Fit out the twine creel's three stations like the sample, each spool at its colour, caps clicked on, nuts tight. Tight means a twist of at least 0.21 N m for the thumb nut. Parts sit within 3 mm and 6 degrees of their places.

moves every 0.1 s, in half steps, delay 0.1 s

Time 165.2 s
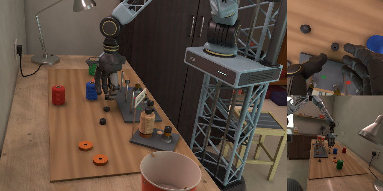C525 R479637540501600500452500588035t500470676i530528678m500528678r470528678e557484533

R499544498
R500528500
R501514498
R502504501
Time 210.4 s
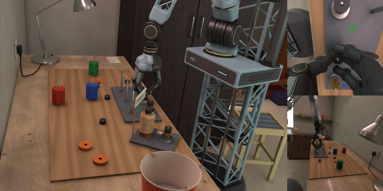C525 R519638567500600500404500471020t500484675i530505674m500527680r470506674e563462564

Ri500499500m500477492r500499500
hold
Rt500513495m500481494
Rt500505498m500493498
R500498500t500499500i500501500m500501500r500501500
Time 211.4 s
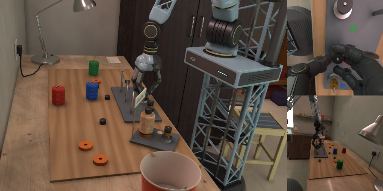C525 R519638567500600500404500471025t500482675i530506674m500530680r470507674e564462564

Rt500490500i500516503r500515503
Rt500492501i500515503m500502499r500514503
Ri500511502m500498499r500510502
Ri500506501m500497499r500505501
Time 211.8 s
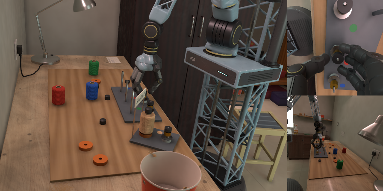C525 R519638567500600500404500471037t500474675i530521677m500533679r470521677e564462564

R498500499i500503501m500496500r500503501
Rm500496500
Rm500496500
Rm500497500
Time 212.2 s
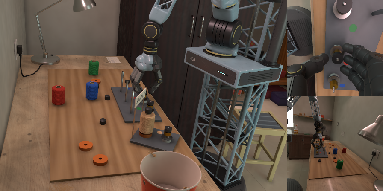C525 R519638567500600500404500471033t500473676i530525678m500528678r470525678e564462563

Rm500497500
R500496500
R500490500500496500500m500497500
R500484500500488500500
R497478497500476500500m500497499
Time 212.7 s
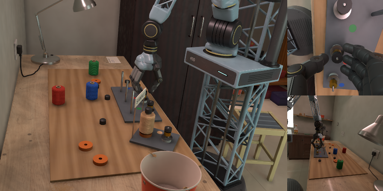C525 R518636567500600500405500468032t500473676i530525678m500527679r470525678e565461564

R494472498500472500500t500497500i500503500m500500499r500503500
R496464501500482500500
R494454515500488500500m500502500
R486446538500484500500
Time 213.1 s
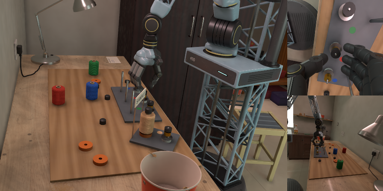C525 R517629567500600500411500454034t500470676i530528678m500527678r470528678e571457570

R478448558500474500500
R473462571502468501500
R472476573502464499500
R470484575502464499500
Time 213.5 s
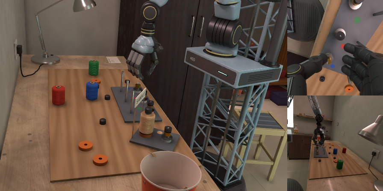C525 R513621579500600500421500439034t500470676i530528678m500527678r470528678e575453579

R468490579500464500500e482498528
R468494579500462500500
R469498577502462501500
R468500579502462501500
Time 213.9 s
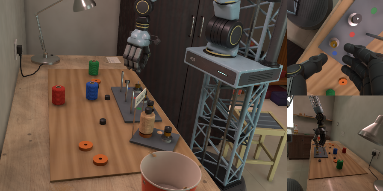C525 R506619597500600499443500418034t500470676i530528678m500527678r470528678e570453588

R470506579502464501500
R471514577502464501500
R473526571502462501500
R474540566502462501500
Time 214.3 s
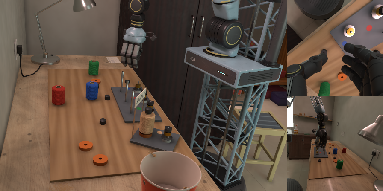C525 R501622613500600500467500405034t500470676i530528678m500527678r470528678e561455594

R476554558502464501500
R482566545500464500500
R488570530499468502500
R493566519499478502500
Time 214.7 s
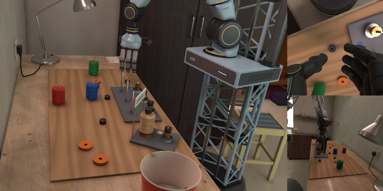C525 R497635623501600500492500400034t500470676i530528678m500527678r470528678e545462601

R497556510501486502500
R499540504
R502522501500498500500
R501508498
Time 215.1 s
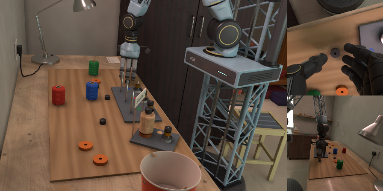C525 R497644624500600500499500400034t500470676i530528678m500527678r470528678e536467605

R500502500
hold
hold
R499506502
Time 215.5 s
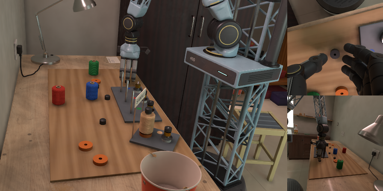C525 R497644624500600500499500400034t500470676i530528678m500527678r470528678e536467605

R501516502e485510502
R501522502e480514505
R502524501e479514507
R500518500e483510508
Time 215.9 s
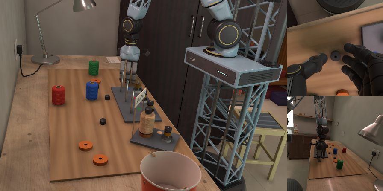C525 R497648624501600500499500400034t500470676i530528678m500527678r470528678e532470606

R500512500t500502500i500498500m500499500r500499500e490506506
Rt500505500i500495500m500496500r500495500e495504503
R500502500
Rt500505500i500495500m500496500r500495500
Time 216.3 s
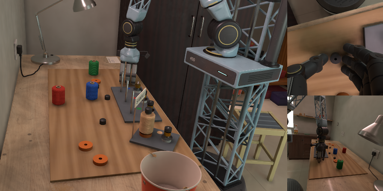C525 R497650624500600500499500400028t500473676i530525678m500525678r470525678e531471607

Rt500505500i500495500m500496500r500495500
Rt500501500i500495500m500499500r500495500
Rt500501500i500500499r500500499
Rt500504498i500500499m500498499r500500499
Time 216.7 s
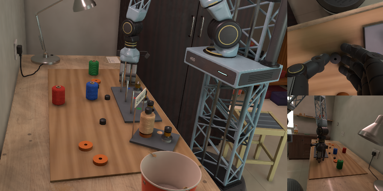C525 R497650624500600500499500400026t500475676i530520678m500524678r470520678e531471607

Rt500505498i500500499m500497499
R500498500t500506498i500498500m500496499r500499500
R502486501m500495499
R503470497500498500500t500504499i500499500
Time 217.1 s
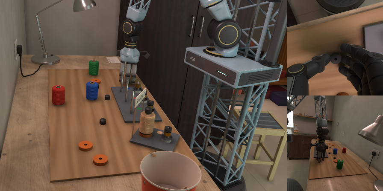C525 R497649624500600500499500400024t500477675i530519677m500524678r470520677e531470607

R509452482500488500500
R516442465500478500500m500494498r500499500
R522444450500470500500
R526454443500464500500
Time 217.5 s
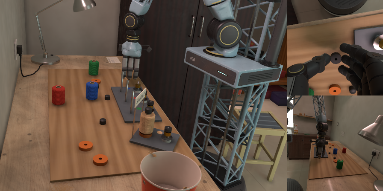C525 R499639620500600500509500400024t500477675i530519677m500524678r470519677e540465603

R527464437500462500500
R528470433500462500500
R531472432500462500500e550480474
R530476434500462500500
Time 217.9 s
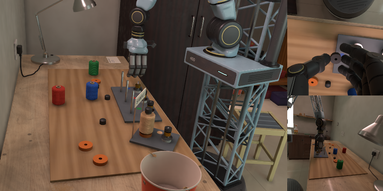C525 R504632606499600500536500407024t500477675i530519677m500524678r470519677e552458598

R529482437500468500500
R523492444500474500500
R517504461499484498500
R508514479
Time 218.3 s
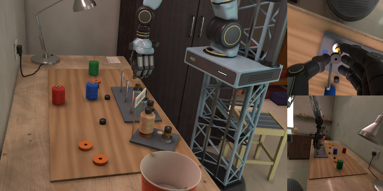C525 R510629593499600501556501417024t500477675i530519677m500524678r470519677e560455593

R502512492
hold
hold
hold
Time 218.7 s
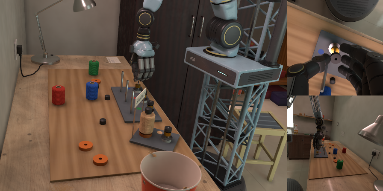C525 R510631592500600500556500417023t500477675i530519677m500524678r470519677e559456593

R499500502
R499504502
R499508502
R499512502
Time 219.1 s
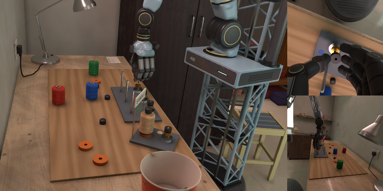C525 R510631593500600500556500417023t500477675i530519677m500524678r470519677e558456593

R499510502
R500510500
R500508500
R500510500
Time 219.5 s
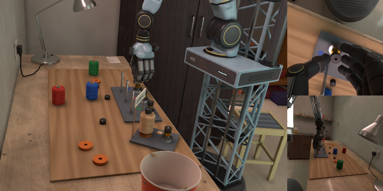C525 R510633593500600500556500417023t500477675i530519677m500524678r470519677e556457593

R499510502
R499510502
R500508500
R501508498t500503500m500494498
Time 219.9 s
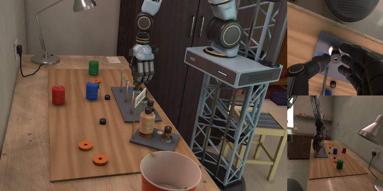C525 R510636593500600500556500417023t500477675i530519677m500524678r470519677e553459593

R500510500
R500508500
R500498500i500499500
R500498500m500494499
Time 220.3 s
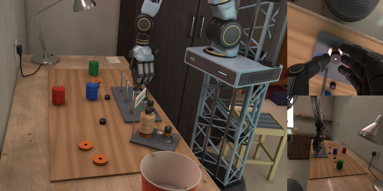C525 R510636593500600500556500417023t500477676i530519677m500523677r470519677e552459593

Rt500504499
Rr500499500
hold
hold
R500500500500544500500
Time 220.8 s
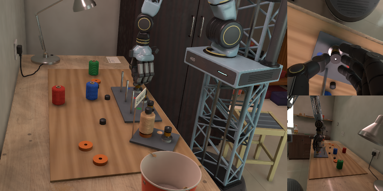C525 R510636593500600500556500417023t500477676i530518677m500523678r470518677e552459593

R500500500500588500500t500506498i500499500m500493498r500499500
R500500500500610500500
R500500500500610500500t500506498i500498500m500493498r500499500
R500500500500610500500r500499500e509506451
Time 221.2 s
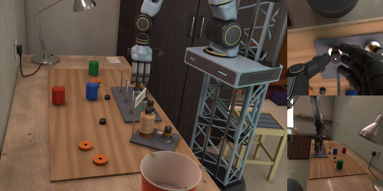C525 R510636593500600500490500401022t500478676i530517677m500523678r470517677e553460586

R500500500502610501500t500506498
R498502499502610501500m500492498
R498500499500610500500
R498500499500610500500t500507498
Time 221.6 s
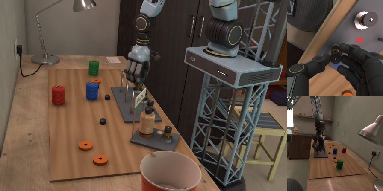C525 R510636593500600500422500438022t500477676i530516677m500522678r470517677e555461576

R500502500500610500500e508514446
R498502499500608500500
R498500499500606500500
R498500499500604500500e509520442
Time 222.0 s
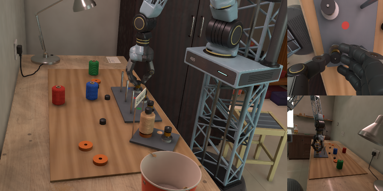C525 R510636593501600500401501511022t500477676i530516677m500522678r470517677e556464566

R498502499502604501500
R498502499502604501500m500494499
R499502502500602500500
R499502502500600500500e506526448
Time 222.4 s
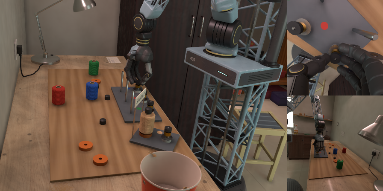C525 R511636592500600500435500576022t500477676i530516677m500522678r470517677e558469554

R498502501500598500500m500494498
R498502501500596500500e507532444
R499502502500594500500
R499502502502594501500
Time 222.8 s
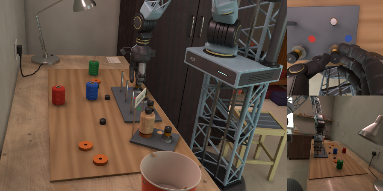C525 R510636592500600499499501600022t500477676i530516677m500522678r470517677e560475543

R499502504502594501500e503534449
R499502504500594500500
R499502504500592500500e502538455
R501502504500592500500
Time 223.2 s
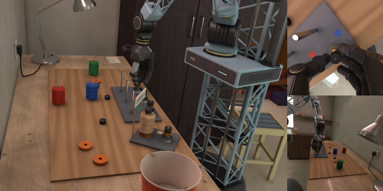C525 R510636592500600500555500584022t500477676i530516677m500522678r470517677e561480535

R501502504501592498500
R501502504501590498500e500536461
R501502504501588498500t500507498m500494498
R503502503500588500500t500503499m500497499e504536464
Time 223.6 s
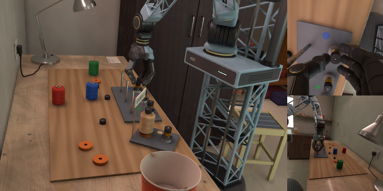C525 R510636592500600500597500525022t500478676i530516677m500522678r470517677e562489525

R503502505500588500500t500499500m500499500
R503502503500578500500i500501500m500501500r500501500
R503502503501546498500t500499500
R501502502501516498500t500499500i500502500m500501500r500502500
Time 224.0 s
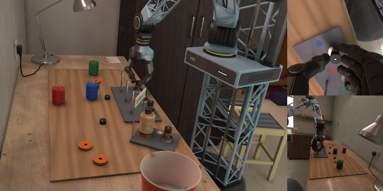C525 R510637593500600500597500474025t500476676i530517677m500524678r470517677e563494520

Rt500498500i500503500m500502500r500503500
Rt500495500i500505500m500504500r500505500
Rm500503500
Ri500504500r500504500
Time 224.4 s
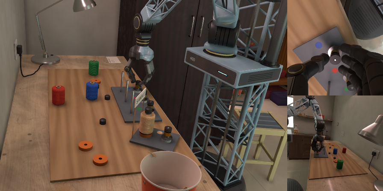C525 R510637593500600500596500473031t500472676i530521677m500527678r470521677e562494520

R500498500t500500499i500504501m500499500r500503501
R500492500500498500500r500503501
R500486500500492500500t500501500i500503501
R504480501500478500500e516482509
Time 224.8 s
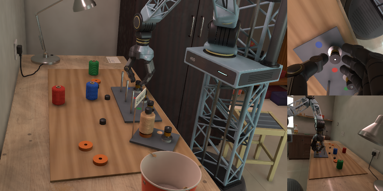C525 R510636593500600500597500474031t500472676i530524678m500526678r470524678e563494520

R504478501500460500500e517474515
R502486501500436500500e509468527
R500496500500418500500e500464537
R500500500500410500500
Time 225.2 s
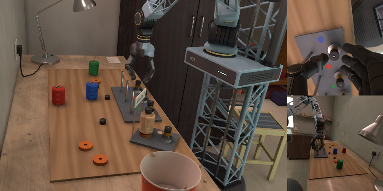C525 R511632593500600500598500517031t500472676i530525678m500526678r470525678e565487525

R500500500500408500500e495462542
R499500502500408500500
R500500500500408500500
R500498500500406500500e495462550
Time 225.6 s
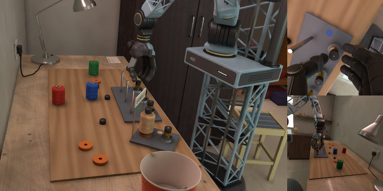C525 R511633593500600500567500574031t500472676i530525678m500526678r470525678e564478535

R500498500500404500500
R500500500500404500500
R500500500500404500500e494468554
R500498500500402500500
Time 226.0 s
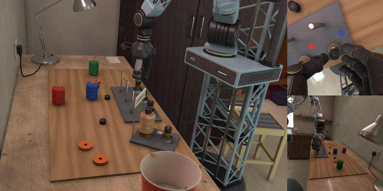C525 R511632593500600500504500600031t500472676i530525678m500526678r470525678e563471546

R500498500500400500500
R500500500500398500500e491472558
R499500502500396500500
R501500498500396500500
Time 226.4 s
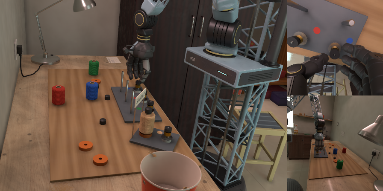C525 R511632593500600500443500582031t500472676i530525678m500526678r470525678e562466556

R500498500500396500500e494480554
R500498500500394500500
R498500499500392500500
R499500502501390498500
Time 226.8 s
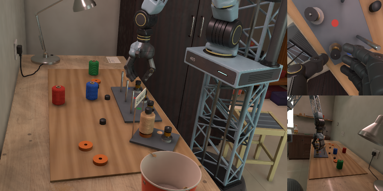C525 R511632593500600500401500510031t500472676i530525678m500526678r470525678e560461570

R499500502501390498500
R501500498500390500500e494490544
R500498500500392500500
R500498500500392500500
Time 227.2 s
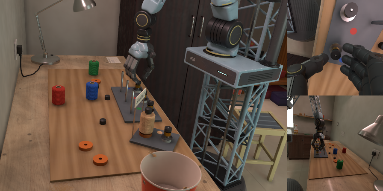C525 R511632593500600501423500436031t500472676i530525678m500526678r470525678e559459580

R500500500500390500500
R500500500500390500500
R500500500500392500500e493496535
R500500500500392500500
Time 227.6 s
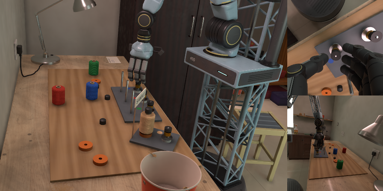C525 R511632593499600500482500402031t500472676i530525678m500526678r470525678e558457587

R500500500500390500500
R499498502500390500500
R500498500500392500500
R500500500500392500500
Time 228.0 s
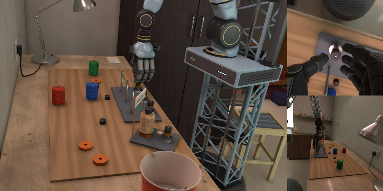C525 R511632593499600500565500424031t500472676i530525678m500526678r470525678e557456597

R500500500500392500500e492500529
R500500500500392500500
R501508498500404500500
R498522499500430500500e470514527
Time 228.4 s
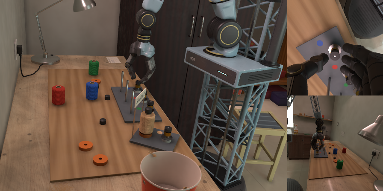C525 R511632593500600500598500482031t500472676i530525678m500526678r470525678e556456601

R496526499500458500500t500504500i500497500m500496500r500497500e465518522
R496520499t500506500i500495500m500495500r500495500e474512514
R500510500i500495500m500495500e486506507
Rt500502500i500499500m500499500r500499500e495502503
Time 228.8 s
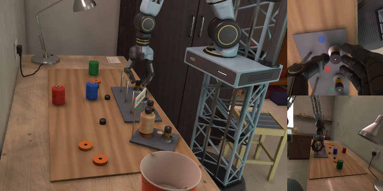C525 R510637593500600500600500508024t500476676i530522678m500523679r470521678e549459606

Rt500502499i500500499m500498499
R500502500500500500500t500505498i500499499m500496498r500499499
Rt500507497i500497499m500495498r500498499
R500500500500520500500
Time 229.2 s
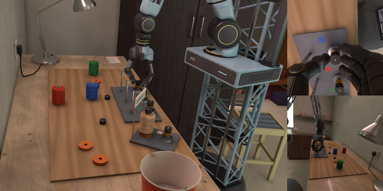C525 R510637593500600500600500508023t500477676i530521677m500523678r470521677e549459606

R500500500500564500500m500494499r500498500
R500500500500600500500t500506498
R500500500500614500500i500499500
R502500501500616500500
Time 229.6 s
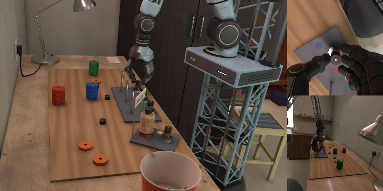C525 R510637593500600500591500459022t500478675i530519677m500524678r470519677e550459602

R500500500500614500500m500493499r500499500
R500500500500614500500m500493498e510502455
R501500498500614500500i500499500
R501500498500614500500
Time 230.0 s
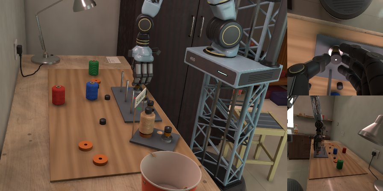C525 R510637593500600500521500402022t500478675i530518677m500523678r470518677e552459592

R500500500500614500500t500506498
R500500500500614500500
R500500500500614500500e508506448
R498500499500614500500
